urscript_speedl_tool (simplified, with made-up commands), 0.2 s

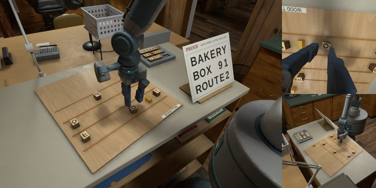R -30 455 472, 0 100 0, -86 0 -51, 32. Base. Camera 514, 2 66 75, 100 -3 0

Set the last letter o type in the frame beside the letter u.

speedl(in_tool([0.005, 0.007, 0.002, -0.01, 0.00, 0.02]), a=5)
rq_move(165)
set_base([0.000, 0.000, 0.00])
